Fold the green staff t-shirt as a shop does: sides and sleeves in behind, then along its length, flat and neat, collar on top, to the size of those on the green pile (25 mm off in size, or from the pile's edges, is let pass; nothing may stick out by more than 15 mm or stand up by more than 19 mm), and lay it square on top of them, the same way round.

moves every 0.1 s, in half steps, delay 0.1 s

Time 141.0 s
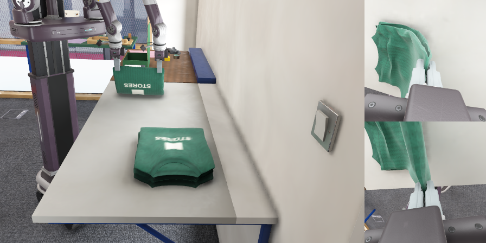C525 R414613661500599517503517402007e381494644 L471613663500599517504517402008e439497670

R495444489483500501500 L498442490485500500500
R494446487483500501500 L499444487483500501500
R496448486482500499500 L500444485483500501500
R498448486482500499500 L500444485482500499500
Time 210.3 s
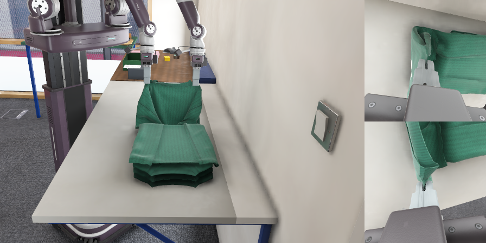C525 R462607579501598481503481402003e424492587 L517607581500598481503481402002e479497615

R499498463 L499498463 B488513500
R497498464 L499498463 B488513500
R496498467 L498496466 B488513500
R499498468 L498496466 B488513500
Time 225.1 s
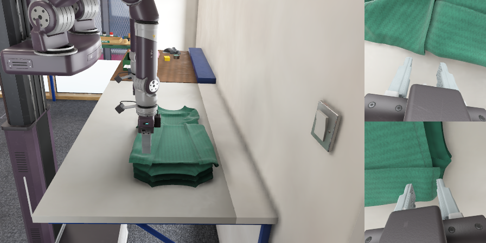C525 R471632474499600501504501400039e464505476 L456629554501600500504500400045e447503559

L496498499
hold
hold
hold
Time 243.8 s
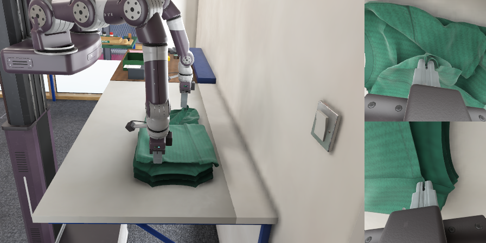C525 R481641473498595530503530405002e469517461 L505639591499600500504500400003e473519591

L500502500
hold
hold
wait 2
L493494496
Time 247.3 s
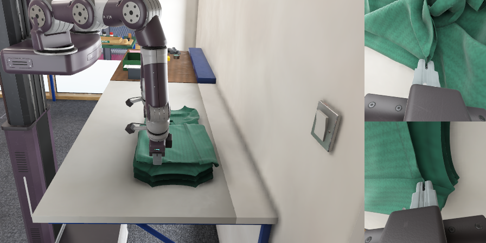C525 R480642473498595532503532405002e469519460 L466650568498591542503542409003e458529549

L494498487504500501500
hold
hold
L497500501
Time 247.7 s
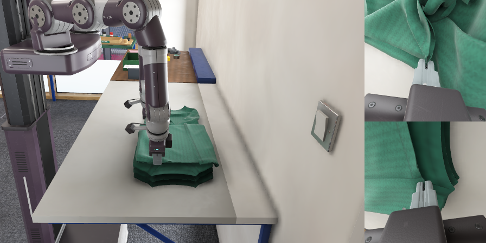C525 R480642473498595532503533405002e469519460 L466650566498590543503543410003e457529547

hold
hold
L497498501501500498500
hold
hold
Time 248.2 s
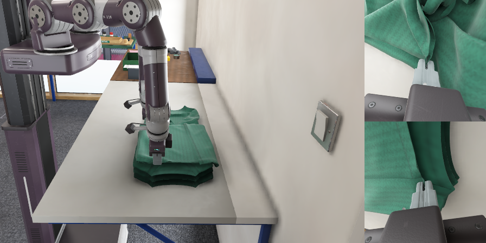C525 R480642473498595532503532405002e469519460 L465650566498590544503544410003e457530547

hold
R498498499500500500522 L499498502500500500526
R499496497 L500496500
R499496497 L499494497
R499496497 L499494497
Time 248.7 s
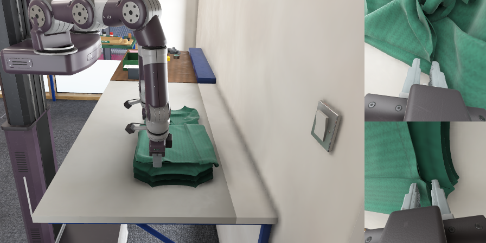C525 R480642472498595533503533406024e469519459 L466650566498590544503544410028e457529547

R498494495498500499500 L498492495
R499492491 L498490493498500499500
R499490489496500499500 L497486490496500501500
R501486485494500498500 L498482489
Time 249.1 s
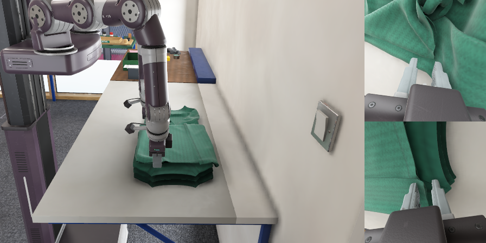C525 R481641470498595532503532405024e468518459 L466648564499590543503543410029e456527546

R499484485494500500500 L499476485496500501500
R498482487492500499500 L499474485494500500500
R499480491490500499500 L499472489494500500500
R498478499488500498500 L504468493492500499500
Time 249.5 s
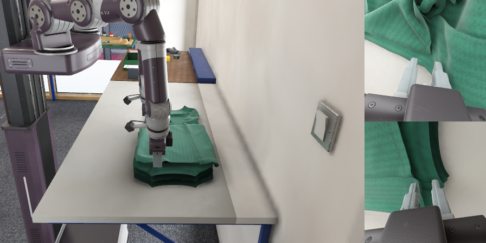C525 R481638467499596527503527404024e468514459 L466643561498592539503539408029e456521545

R498478506486502493500 L513464498490500499500
R497478509484502490500 L522464503489500501500
R495480509486502491500 L530468506489500501500
R495482509488500492500 L533472507492500499500
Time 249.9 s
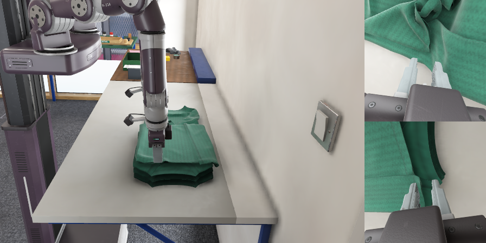C525 R481634467504598517503517401024e468507463 L469636560499594533503533406029e458513550

R494486511488500492500 L538474507492500499500
R495486515490502492500 L542478508489500501500
R495488515489502494500 L548482508490500499500
R504490512487500495500 L547488510492500499500
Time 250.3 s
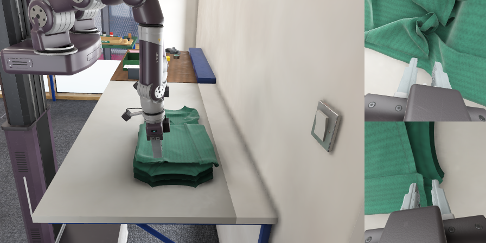C525 R481631469510599509503509400024e466504469 L478631561499597526503526403029e461509556

R515492511489500496500 L544494509492500499500
R529494514491500497500 L544496507492500499500
R540496512492500497500 L545496505492500499500
R547496510492500497500 L545496505492500499500
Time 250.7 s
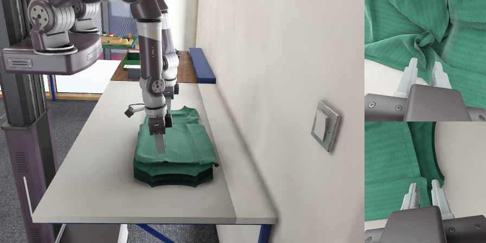C525 R486630471513599501503500400024e465505476 L488630563499598520503520402029e465510561

R552496509494500498500 L544496507494500498500
R552496507496500499500 L544496507494500498500
R549498506 L544496507494500498500
R550498502501500503500 L545496505494500500500
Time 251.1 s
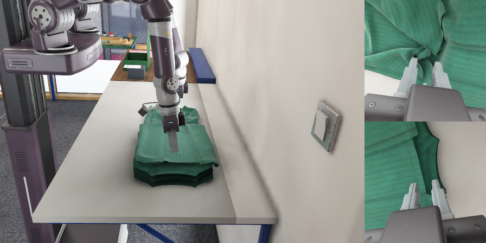C525 R497630473514599497503497400024e472505479 L498630564499599516503516401029e467512565

R552498501507498504500e513516498 L545496505494500500500
R554498502512498508500 L544498507494500498500
R561494508520498511500 L542500506496500499500
R563488513522498510500 L545494505496500499500
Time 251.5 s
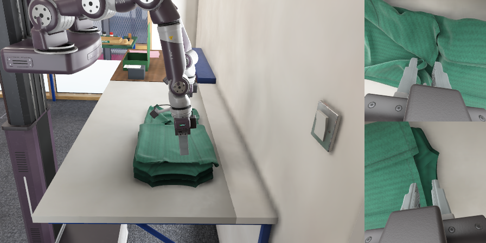C525 R507631472509600499503499400024e474510478 L508630565499599512503512401029e469516569

R549500506518498510500 L539498505
R539500503514500509500 L532498505
R531498502513500506500 L526498505
R525498502511500506500 L520498503
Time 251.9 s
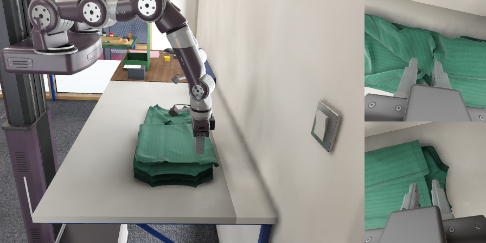C525 R517631473501599511504511401024e475519476 L516630565499599510503510401029e471521570

R518498502507500504500 L515496501
R508498501504500501500 L506498502
hold
hold
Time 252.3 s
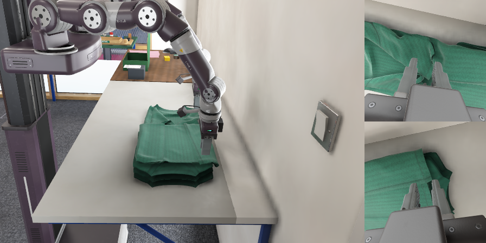C525 R521631473498599516503516401024e475523476 L519630565499599510503511401029e471523571

L497498501498500499500
hold
hold
R497502501500500500508 L496504499500500500494
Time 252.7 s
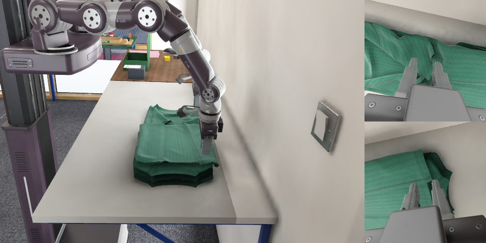C525 R521631473499599516503516401024e475523476 L519630565499600510503510401029e471523571

R497506501502500501500 L496512494
R496510501504500499500 L493520489503500499500
R494512500506500500500 L493526485
R494514498506500500500 L493530485
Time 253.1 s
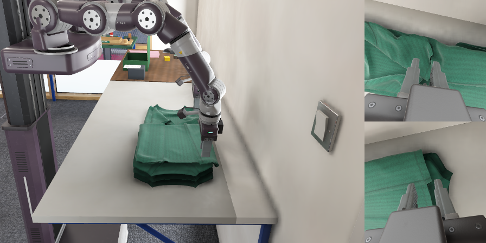C525 R520633473499598518503518402032e475525474 L518633564499599511503511401023e471527569

R496516499506500500500 L494530487
R496516501506500500500 L494530492502500501500
R497516503504500499500 L495530496
R497516503504500499500 L496530499
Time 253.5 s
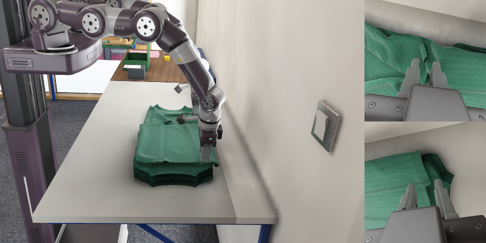C525 R520637473498597523503523403032e475531473 L518640561499599512504512401023e470535567

R497516503504500499500 L496530501
R497516503504500499500 L497528503
R497516503 L497526503
R497516503503500499500 L496526505
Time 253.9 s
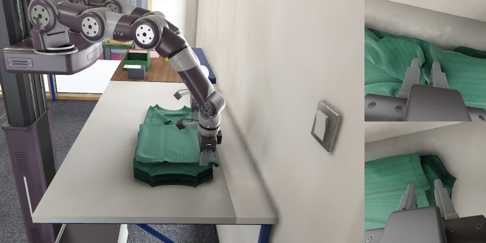C525 R520641473498597526503526403032e474536472 L517646561499599512503512401022e469542568

R499514504503500499500 L496524505
R497512503 L498518506
R497508503 L498512506
R497506503502500501500 L499508504
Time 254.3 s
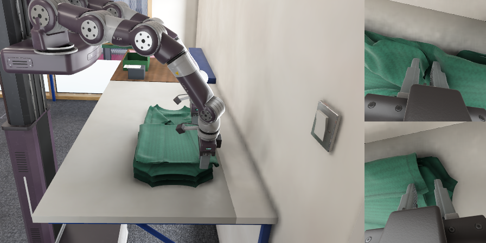C525 R520643473498596527503527404032e474539472 L517651561499599512503512401022e468547568

R497504503 L499502502
hold
hold
R497500508500500500494 L497500503501500498494
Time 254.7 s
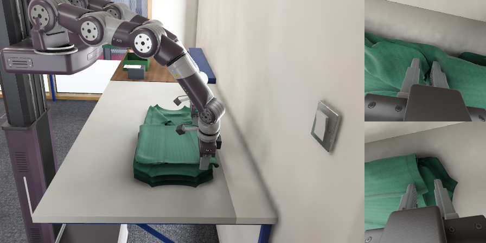C525 R520644473498596528503528404032e473540472 L517652562499599512503512401022e468548568

R496498511 L497502503
R495496513 L495504502
R495496513501500498494 L497504503
hold
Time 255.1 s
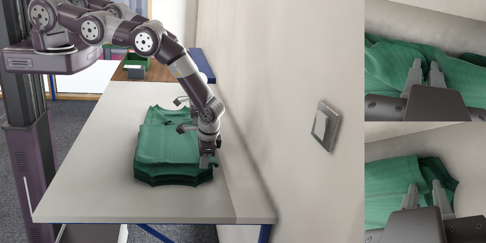C525 R520644475498596527503527404020e474538473 L517653562500599512504512401016e468548568

R498498506500500500494 L497498501
hold
hold
hold
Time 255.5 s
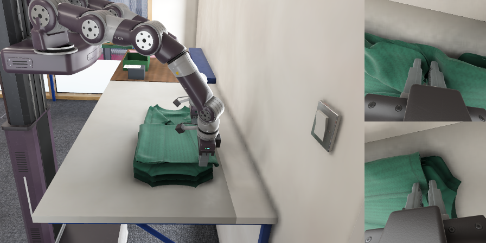C525 R520644475498596527503527404015e474538473 L517653562500599512504512401016e468549568

R498496506500500500495 L497498503498500499494
R497496508
R497496509500500500497 L497498501500500500497
R497496509
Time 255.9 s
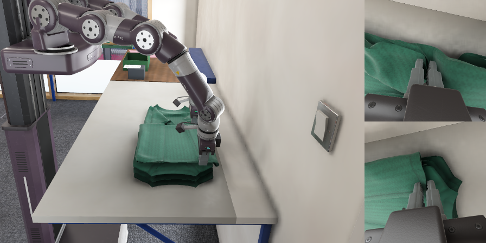C525 R520643476498596527503527404006e474537473 L517653562500599512504512401005e468548568

R497496508500500500497 L497498501500500500497
R497498503
hold
hold
hold
